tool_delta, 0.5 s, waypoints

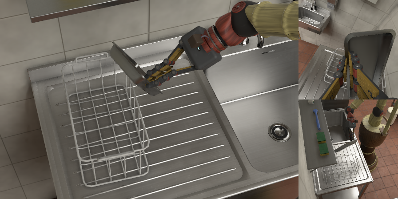R 16 962 786, -79 59 -19, -47 -37 80, 2. Camera 1350, 1 80 60, 100 -1 0

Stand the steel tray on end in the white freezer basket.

R565549633473515563498
